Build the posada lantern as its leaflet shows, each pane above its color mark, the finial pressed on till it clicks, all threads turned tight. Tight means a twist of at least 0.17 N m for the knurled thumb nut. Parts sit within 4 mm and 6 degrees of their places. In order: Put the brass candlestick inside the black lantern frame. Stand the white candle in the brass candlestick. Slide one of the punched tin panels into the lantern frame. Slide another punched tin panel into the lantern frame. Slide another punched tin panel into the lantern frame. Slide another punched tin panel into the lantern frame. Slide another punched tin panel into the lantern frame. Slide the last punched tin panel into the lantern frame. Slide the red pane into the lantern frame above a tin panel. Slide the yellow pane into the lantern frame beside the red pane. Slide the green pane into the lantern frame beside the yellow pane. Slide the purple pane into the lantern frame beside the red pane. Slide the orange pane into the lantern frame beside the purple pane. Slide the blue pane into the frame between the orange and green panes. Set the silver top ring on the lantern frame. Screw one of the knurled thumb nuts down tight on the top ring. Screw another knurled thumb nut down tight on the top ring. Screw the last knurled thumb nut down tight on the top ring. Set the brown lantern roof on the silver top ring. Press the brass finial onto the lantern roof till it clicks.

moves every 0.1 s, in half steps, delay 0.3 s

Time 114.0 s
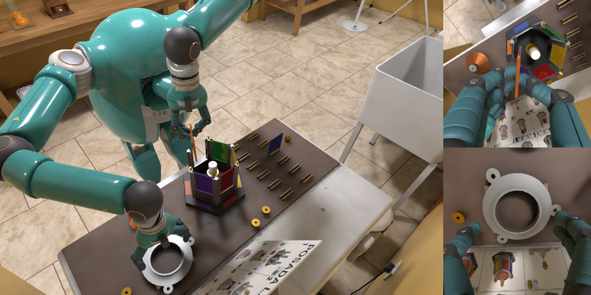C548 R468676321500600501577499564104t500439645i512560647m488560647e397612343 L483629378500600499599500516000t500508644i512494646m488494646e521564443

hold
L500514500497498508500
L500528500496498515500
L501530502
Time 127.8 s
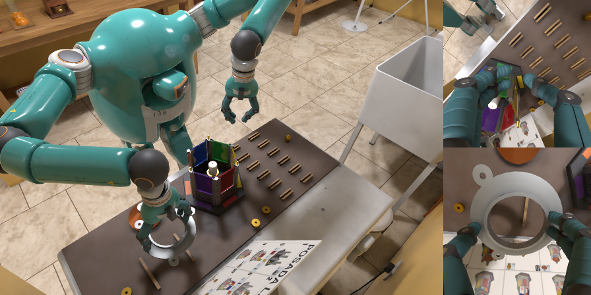C548 R473657332500600501564500577093t500439645i512549647m488549646e400605344 L524645414498600501600502501017t500518645i512484646m488484647e552567479

R548452590502454499500 L574504543501476497500e510508557
R549460594502450499500 L551500530501488497500
R549476599501448502500e568484513 L526502514
R552482600500450500500e570484519
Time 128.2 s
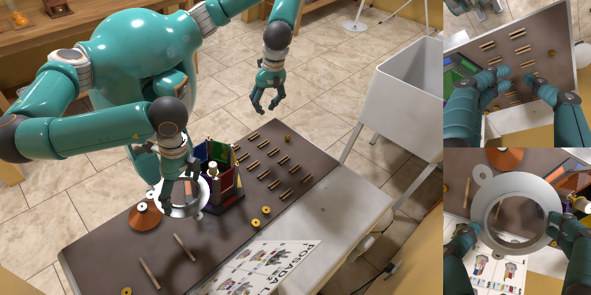C548 R483644351500600500535500594093t500439645i512549647m488549646e410599345 L544645426499600500595501531017t500518645i512484646m488484647e557569497

R550502596500452500500e569498521 L500500500
R545514585500458500500e563506522
R531530558502470499500e543514513
R516534530502484499500
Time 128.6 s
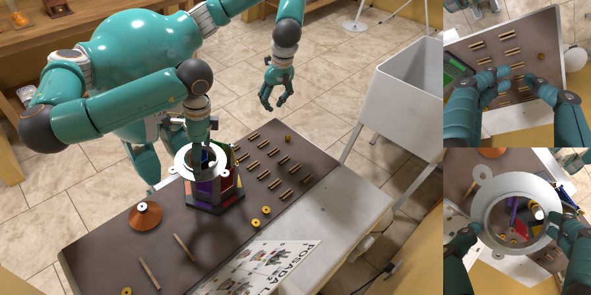C548 R494640372500600500498500600093t500439645i512549647m488549646e425597349 L547645428500600500594500533017t500518645i512484646m488484647e558570499

R505522511
hold
hold
hold
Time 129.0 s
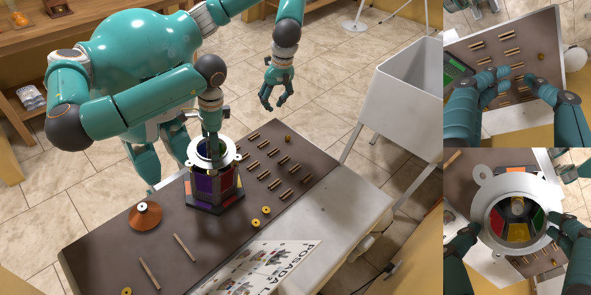C548 R498646381499600500483500599093t500439645i512549647m488549646e431599351 L547646428500600500594500533017t500518645i512484646m488484647e558570499

R499510498503500501500 Lt500504500i500495500m500495500
R501518497 Lt500508500i500491500m500491500
R501520497 Lt500508500
R500518500
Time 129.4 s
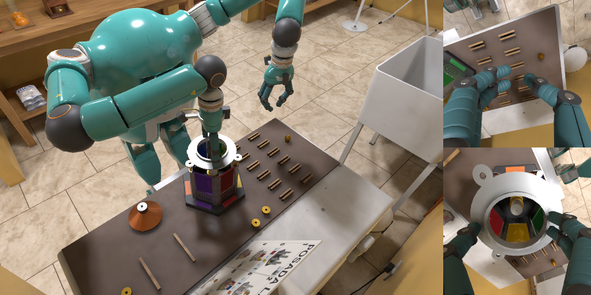C548 R498647381499600501483499599093t500439645i512549647m488549646e431600351 L547646428500600500594500533018t500518645i512483646m488483647e558570499

R499520503
R499522498t500520499i500483499m500483499
R501512497
hold
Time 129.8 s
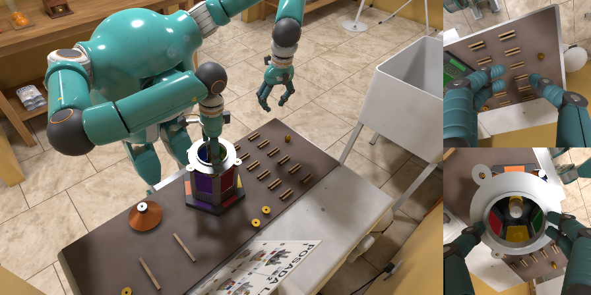C548 R498651381499600502483498599084t500446646i512547647m488547647e431603350 L547646428500600500594500533033t500526645i512475646m488475647e558570499

hold
hold
Rt500515500i500487499m500487499
Rt500505500i500496500m500496500
R499498498t500499500i500501500m500501500
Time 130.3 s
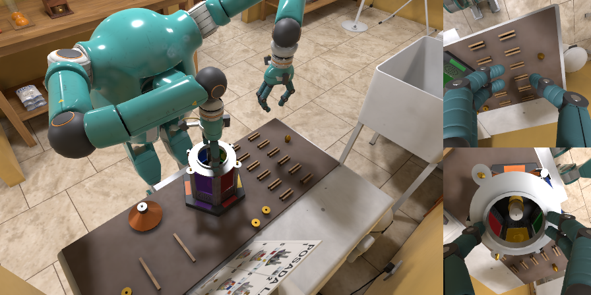C548 R498653381499600501483498599085t500446646i512548647m488548647e431603350 L547646428500600500594500533034t500526645i512475646m488475647e558570499

Rt500498500i500502500m500502500 L500500496
Rt500497500i500503500m500503500 L495502474
R500494500t500496500i500504500m500504500 L488504449
R499476498t500496500i500506500m500506500 L480510417
R493458494t500499500 L476518394
R463456473t500501500 L475526382498500501500
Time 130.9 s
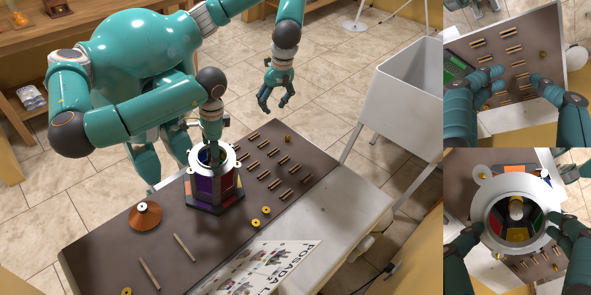C548 R498652381499600501483498599091t500443646i512551647m488551647e431603350 L546646422500600500594500533034t500526645i512475646m488475647e557569493

R429468449 L474532380
R408486436e397492472 L472534381e460530388
R401500433500500500500e387496479 L471538383
R402506430 L475542386497500499500
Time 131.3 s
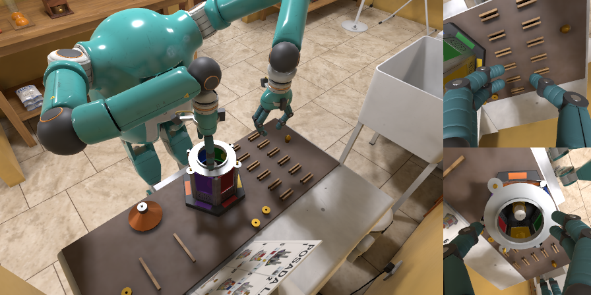C548 R490644375499600501483499599096t500442646i512556647m488556647e422600348 L541651398500600500594500533034t500526645i512475646m488475647e552573469

R405508431498500501500 L476546388
R409510436498500501500 L478552394
R414508440 L480550402497500499500
R429506451 L485544423
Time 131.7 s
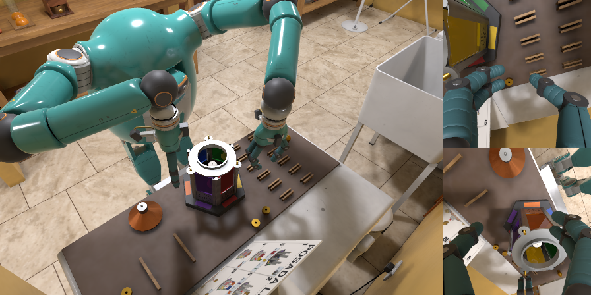C548 R469645360500600501483499599096t500442646i512556647m488556647e398600344 L536660373499600500594501533034t500526645i512475646m488475647e541584445

R451504465 L490536450497500499500
R465504476 L494530463
R468504477 L496530467
R467502475e466490511 L493530466
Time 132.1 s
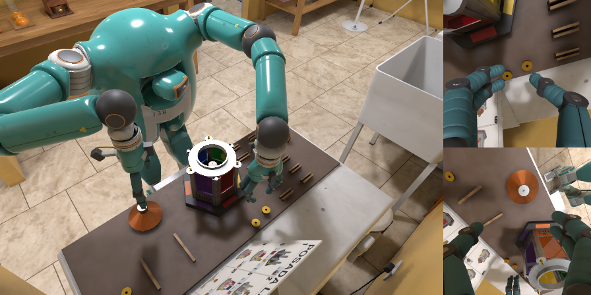C548 R454646349500600501483499599096t500442646i512556647m488556647e381600346 L532669356499600500594501533034t500526645i512475646m488475647e528599430

R464502474 L490532469498500501500
R463502473 L493528484e435562477
R470500478 L498514495
hold
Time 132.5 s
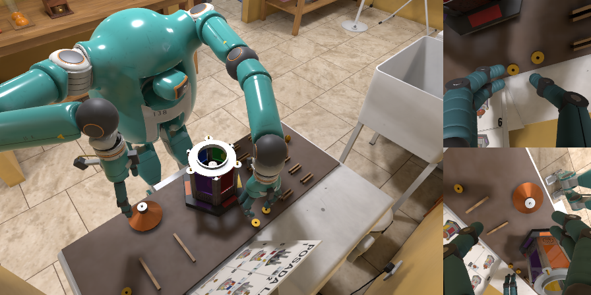C548 R447647344499600501483499599096t500442646i512556647m488556647e373599349 L531676350499600499594501533034t500526645i512475646m488475647e515613423

hold
L502500499
hold
L500504500
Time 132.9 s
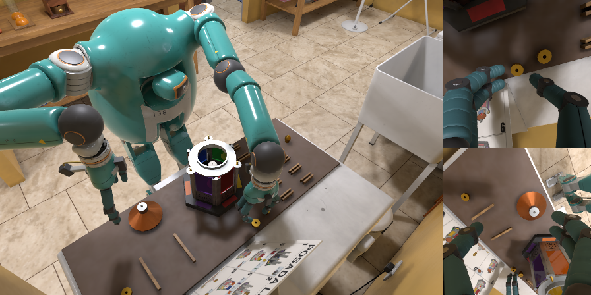C548 R443647341500600500483499599096t500442646i512556647m488556647e370598350 L530678349499600499594502533034t500526645i512475646m488475647e511617422

R500500500 L500510500
hold
hold
hold
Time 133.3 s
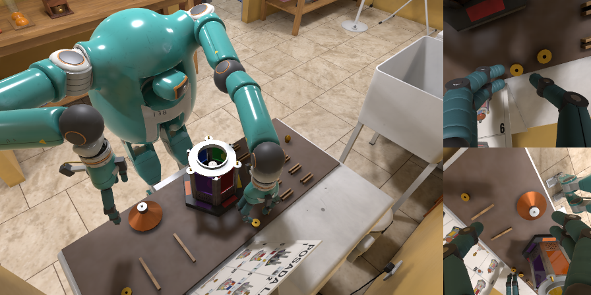C548 R443647341499600500483500599096t500442646i512556647m488556647e370598350 L530679349499600499594501533034t500526645i512475646m488475647e510617422

hold
L502478499e517478503
L502458499e522462505
L500450500e513464505
L498456501e501476502
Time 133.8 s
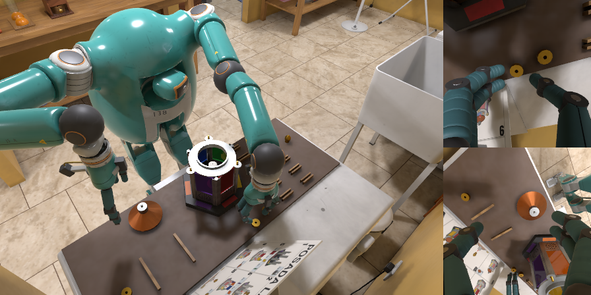C548 R443647341499600500483499599096t500442646i512556647m488556647e370598350 L530678349499600499594501533034t500526645i512475646m488475647e512616422

L500474500500500500500e498488501
Le500496500
hold
hold
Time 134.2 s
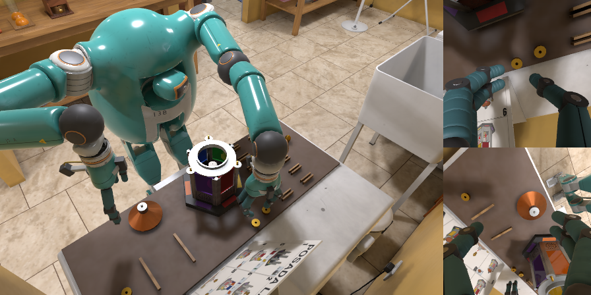C548 R443647341499600500483500599096t500442646i512556647m488556647e370598350 L530669349499600498594501533034t500526645i512475646m488475647e513610422

L500518500e490516498
L499538498e473538493
L499546498e482536495
L499530498e496518500
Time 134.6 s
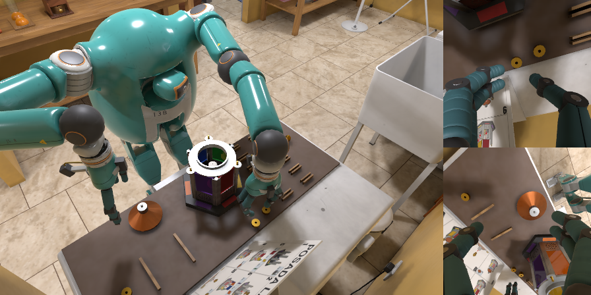C548 R443647341500600500483500599096t500442646i512556647m488556647e370598350 L531670349499600498594501533034t500526645i512475646m488475647e513611422

Le501502502
hold
hold
L500502500
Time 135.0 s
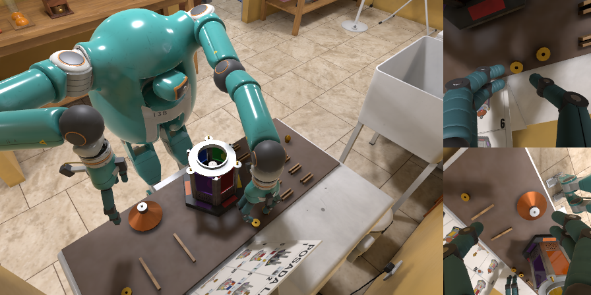C548 R443647341499600500483500599096t500442646i512556647m488556647e370598350 L531676349499600498594501533034t500526645i512475646m488475647e510616421

hold
hold
hold
hold
hold
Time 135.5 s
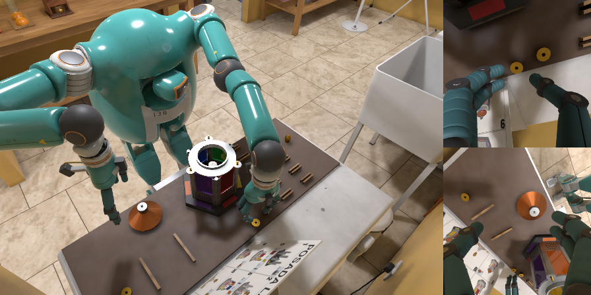C548 R443647341499600500483500599096t500442646i512556647m488556647e370599350 L531677349499600498594501533034t500526645i512475646m488475647e511616421

L501480502e519476507
L501456502e521462508
L502430499e502460504
L498426501500500500500e488470497
L500432500e488472499
L501452502e487482499
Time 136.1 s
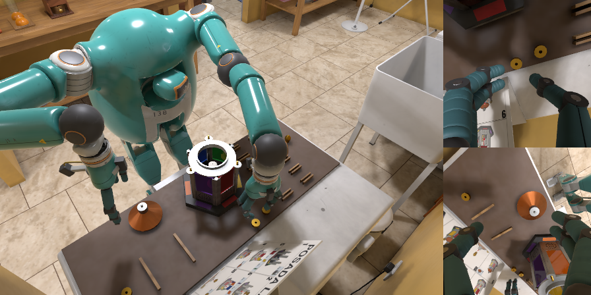C548 R443647341499600500483500599096t500442646i512556647m488556647e370598350 L531668349499600498594501533034t500526645i512475646m488475647e513610422

L501476502e488494499
Le495498498
L500500500
hold
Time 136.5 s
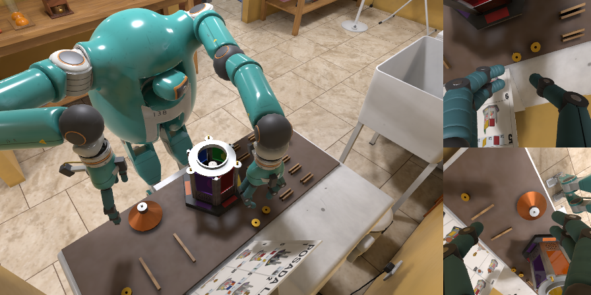C548 R443647341499600500483499599096t500442646i512556647m488556647e370599350 L531657349499600498594501533034t500526645i512475646m488475647e510606422

hold
hold
L500520500
L499538498e515510504
L499550498e508520503
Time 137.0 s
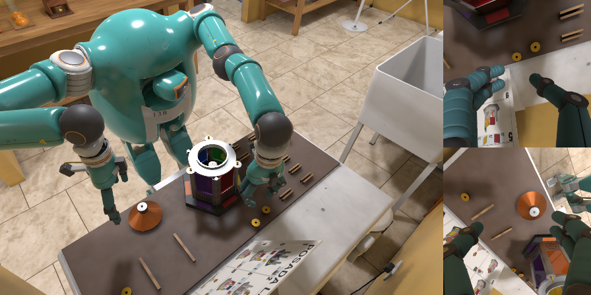C548 R443647341499600500483500599096t500442646i512556647m488556647e370599350 L531657349499600498594501533034t500526645i512475646m488475647e510606422

L501548497
L499554498
L499554498e487536495
L500548500e497528499
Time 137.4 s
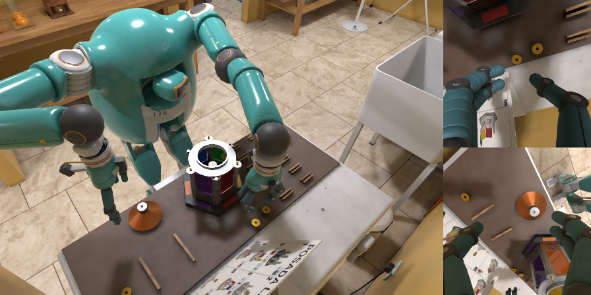C548 R443647341500600500483500599096t500442646i512556647m488556647e370598350 L531667349499600498594501533034t500526645i512475646m488475647e511610422

L498530501e507512501
hold
hold
hold
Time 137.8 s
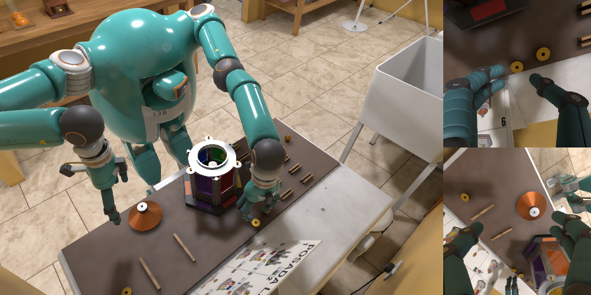C548 R443647341499600500483500599096t500442646i512556647m488556647e370598350 L531676349499600498594501533034t500526645i512475646m488475647e511615422

hold
hold
hold
L500498500
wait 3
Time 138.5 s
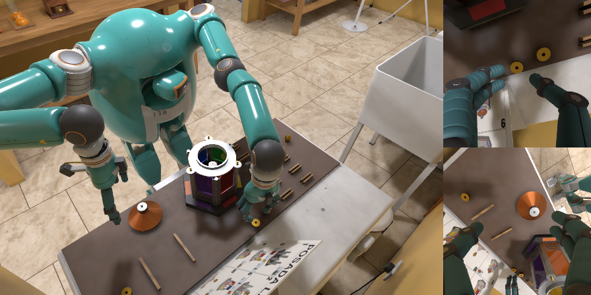C548 R443647341499600500483500599096t500442646i512556647m488556647e370598350 L530676349500600498594501533034t500526645i512475646m488475647e511615422

L500480500e510484502
L500456500
L501428502
L497410503e488458497
L497424503
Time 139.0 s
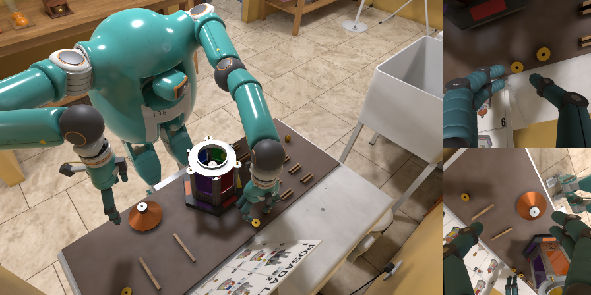C548 R443647341499600500483499599096t500442646i512556647m488556647e370598350 L530673349500600498594501533034t500526645i512475646m488475647e512612422

L496464502
hold
hold
hold
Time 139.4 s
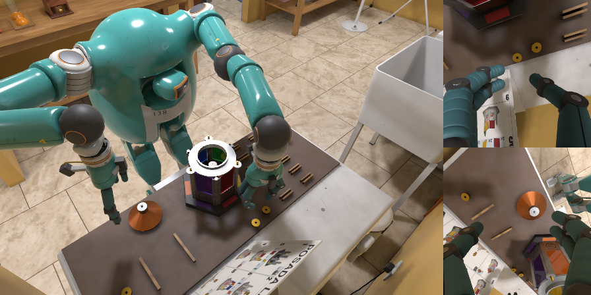C548 R443647341500600500483500599096t500442646i512556647m488556647e370598350 L530657349500600498594501533034t500526645i512475646m488475647e511605422

hold
R500502500 L500504500501500502500
R501520497e504536489 L502526499503500503500e542500505
R501542497503500501500e509576476 L502548499e583504509
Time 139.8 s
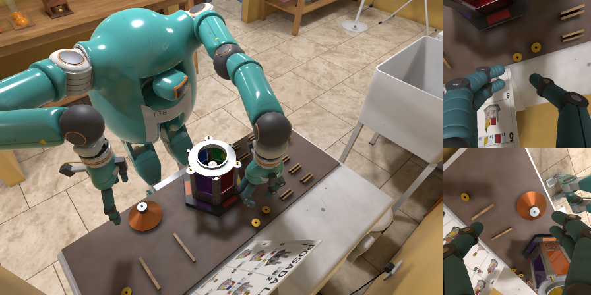C548 R443647341499600500483500599096t500442646i512556647m488556647e370598350 L530657349499600498594501533034t500526645i512475646m488475647e510605422

R502554499503500503500e510596474 L504558500e592518509
R502536499e508584479 L501530497e574514508
R496524502497500499500e506572484 L498516501497500499500e556516508
R495504502497500497500e506552489 L498496501497500499500e534508507
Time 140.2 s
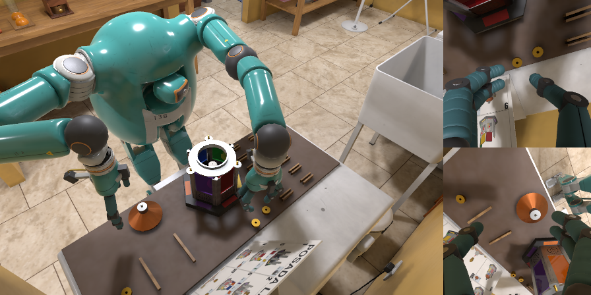C548 R443655341499600502483498599096t500442646i512556647m488556647e371611346 L530667349498600500594502533034t500526645i512475646m488475647e523608423

R498492501e502526495 L500486500497500499500
Re504506498
hold
R500504500 L500506500
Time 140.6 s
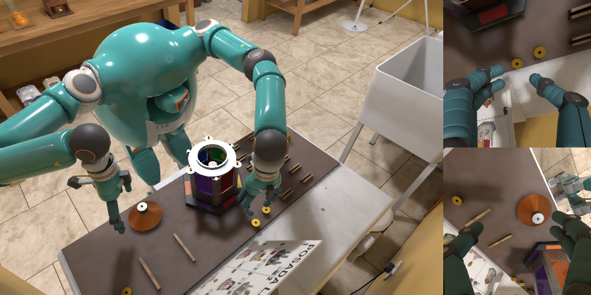C548 R443657341500600500483500599096t500442646i512556647m488556647e372622344 L530667349499600498594502533034t500526645i512475646m488475647e532609425

hold
L500512500
L501526497
L501542497
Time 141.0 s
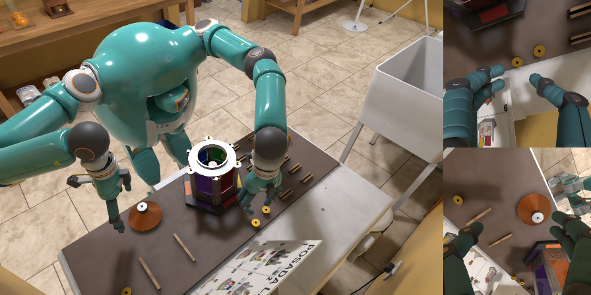C548 R443657341500600500484500599096t500442646i512556647m488556647e373623344 L530667349499600498594502533034t500526645i512475646m488475647e531609425

L501554497502502499500
L501552497
L501538497
L501520497
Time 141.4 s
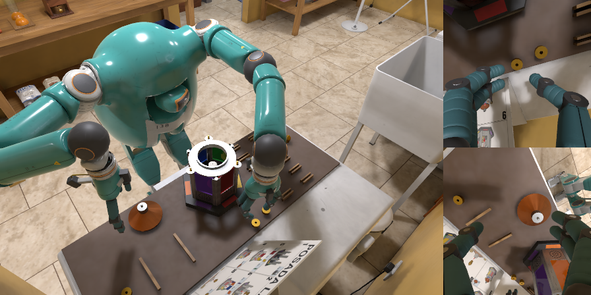C548 R443657341500600500483500599096t500442646i512556647m488556647e373623344 L530675349499600499595501533034t500526645i512475646m488475647e531613424

hold
L500502500
hold
hold
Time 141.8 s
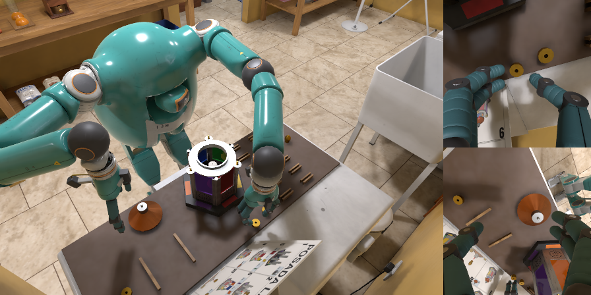C548 R443657341500600500483500599096t500442646i512556647m488556647e373623344 L530681348499600499595501532034t500526645i512475646m488475647e530617423

L502512499
L501528497
L499536498
L499534498
L500522500
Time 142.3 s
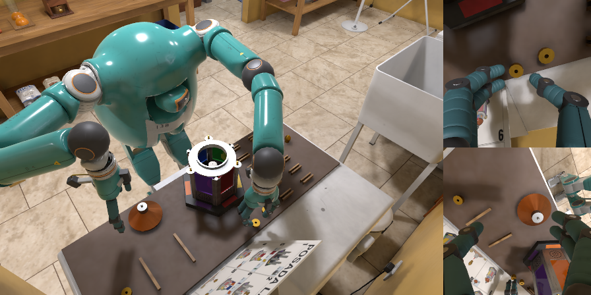C548 R443657341500600500483500599096t500442646i512556647m488556647e373623344 L531683348499600499595501532034t500526645i512475646m488475647e530618423

L500510500
hold
hold
Lt500498500i500501500m500502500
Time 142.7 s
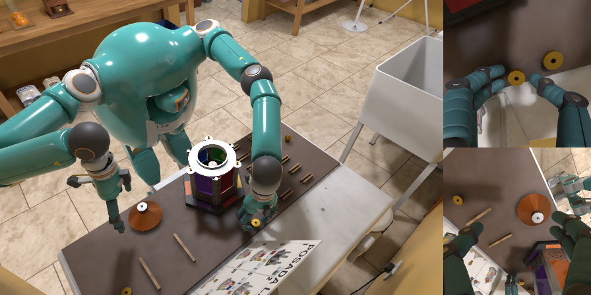C548 R443657341500600500483500599096t500442646i512556647m488556647e373623344 L531688348499600499595501532034t500526645i512475646m488475647e530621422

Lt500495500i500505500m500505500
hold
Lt500495500i500505500m500505500
Lt500495500i500505500m500505500
Lt500495500i500505500m500505500
Lt500495500i500505500m500505500
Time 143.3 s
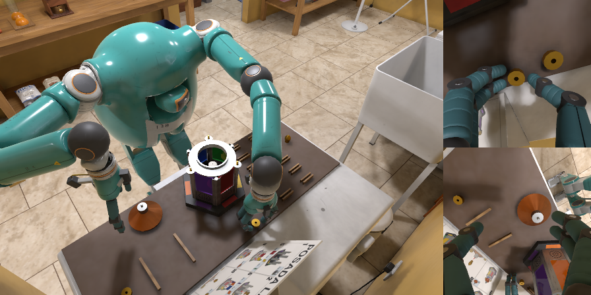C548 R443657341500600500483500599096t500442646i512556647m488556647e373623344 L531688348499600499595501532026t500522645i512479646m488479647e530621422

Lt500495500i500505500m500505500
Lt500499500i500501500m500501500
Lt500494497i500504498m500504498
Lt500489495i500507497m500508497
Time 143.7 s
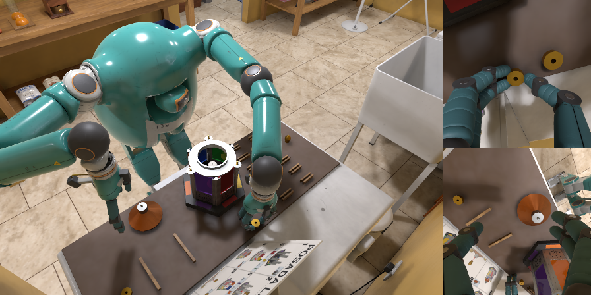C548 R443657341500600500483500599096t500442646i512556647m488556647e373623344 L531688348499600499595501532017t500518646i512483647m488483647e530621422

Lt500486494i500510496m500510496
Lt500488495
L499486503500498500500m500510496
L498464505500496500500
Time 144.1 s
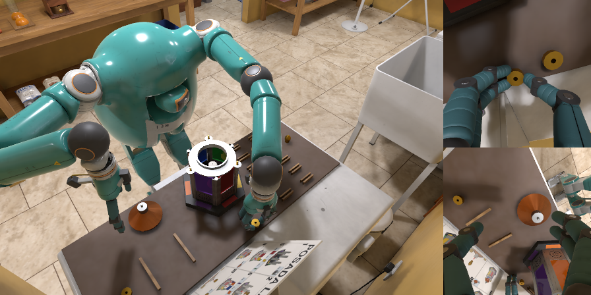C548 R443657341500600500483500599096t500442646i512556647m488556647e373623344 L531688348499600499595501532015t500516645i512484646m488484647e530621422

L491436515500490500500
L486416528500482500500
L481406540500474500500
L475404546500468500500
